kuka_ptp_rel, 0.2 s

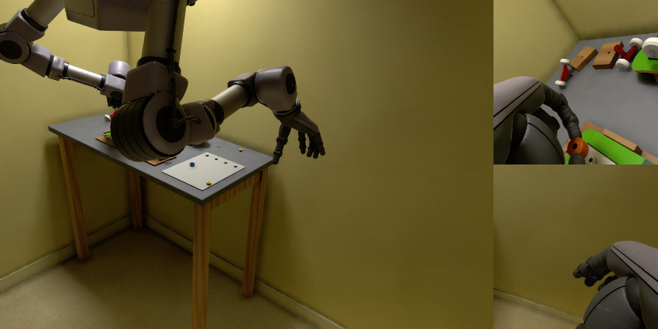R joints -36 30 139 10 -65 25, 306 -329 1006, 0 0 -100, 100 0 0, 96, tips 15 -12 123, 26 105 124, 5 106 125, -16 106 122, -40 102 103. L joints -49 23 119 -26 -73 102, 161 459 905, 1 5 -100, -24 -97 -5, 6, tips 15 -31 108, 22 -58 110, 5 -45 63, -12 -43 56, -28 -40 51. Torso joints 764. Base. Camera -319 -854 1348, 60 67 -43, 77 -64 8

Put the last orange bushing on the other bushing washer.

R: PTP_REL {A1 0.05, A2 -0.11, A3 -0.03, A4 -0.01, A5 -0.02, A6 -0.10}
L: PTP_REL {A1 1.06, A2 -2.17, A3 -4.34, A4 -2.21, A5 3.70, A6 0.29}
L: GRIP(0.0)
